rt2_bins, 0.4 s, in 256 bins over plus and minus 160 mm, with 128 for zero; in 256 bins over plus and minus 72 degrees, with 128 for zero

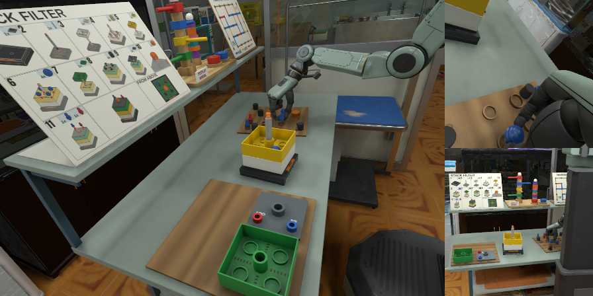R 654 -31 51, 0 0 -100, 71 71 0, 13, tips 19 34 148, 20 79 150, 8 53 79, -13 49 71. Base. Camera 316 914 494, 50 -70 -50, -85 -52 -12

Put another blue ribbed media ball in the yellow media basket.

0 125 150 172 128 128 128 255 128 128 128 128 128 128 128 129 127 128 128 127 128 128 128
